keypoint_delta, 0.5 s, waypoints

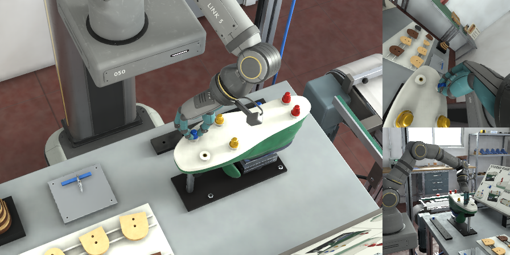R 56 1030 726, 0 100 0, -100 0 -8, 8, tips 12 29 104, 20 47 105, 6 51 106. Base. Camera 1223, 4 81 58, 100 -5 0

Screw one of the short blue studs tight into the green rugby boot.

R500500501495501499504501499t501500500i501500500m500500500
